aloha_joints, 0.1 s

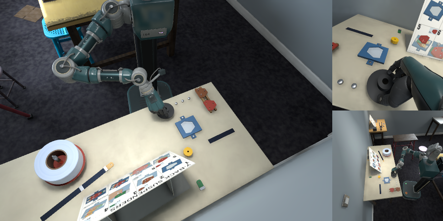R joints 67 48 -86 127 37 -60 88, 453 6 42, -6 38 -92, 99 15 -1, 38, tips 15 11 124, 15 82 126, 6 44 74, -10 40 66, -21 39 59. Torso joints 628. Base. Camera 969 -130 954, -48 14 -87, 21 98 4
[1.164, 0.839, -1.509, 2.222, 0.643, -1.041, 1.533, 0.39, 0.015, 0.011, 0.124, 0.015, 0.082, 0.126, 0.006, 0.044, 0.074, -0.010, 0.040, 0.066, -0.021, 0.039, 0.059, 0.628, 0.000, 0.000, 0.000]

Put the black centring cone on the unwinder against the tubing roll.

[1.164, 0.838, -1.509, 2.222, 0.643, -1.041, 1.533, 0.31, 0.015, 0.016, 0.124, 0.015, 0.079, 0.126, 0.006, 0.044, 0.074, -0.010, 0.040, 0.066, -0.021, 0.039, 0.059, 0.628, 0.000, 0.000, -0.001]
